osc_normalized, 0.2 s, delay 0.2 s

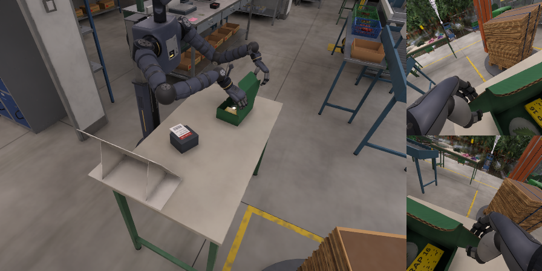R 593 -113 988, 8 30 -95, 99 -16 3, 28, tips 15 25 124, 21 68 126, 4 68 125, -12 68 121, -27 71 109. L 644 171 987, -3 -31 -95, -98 18 -2, 28, tips 15 -25 124, 21 -69 125, 4 -68 125, -12 -69 122, -27 -71 109. Base. Camera 783 -1200 1721, -25 69 -68, 92 38 4

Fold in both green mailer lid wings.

[0.000, 0.000, 0.000, 0.000, 0.000, 0.000, 0.67, 0.000, 0.008, 0.000, 0.000, -0.022, -0.006, 0.000, -0.014, 0.000, 0.000, -0.014, 0.000, 0.000, -0.014, 0.000, 0.000, 0.000, 0.000, 0.000, 0.000, 0.000, 0.67, 0.001, -0.010, 0.000, 0.000, 0.020, 0.000, -0.001, 0.018, 0.000, 0.000, 0.019, 0.000, 0.000, 0.014, 0.000, 0.000, 0.000, 0.000]
